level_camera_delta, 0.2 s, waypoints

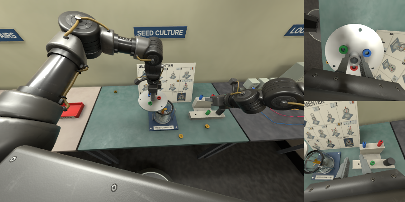R 338 442 390, -15 71 69, 98 0 21, 31. L 6 463 424, 0 100 0, 1 0 100, 32. Base. Camera 686, 0 77 64, 100 0 0

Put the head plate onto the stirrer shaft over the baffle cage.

R500499498500500500500 L552491489500465500468
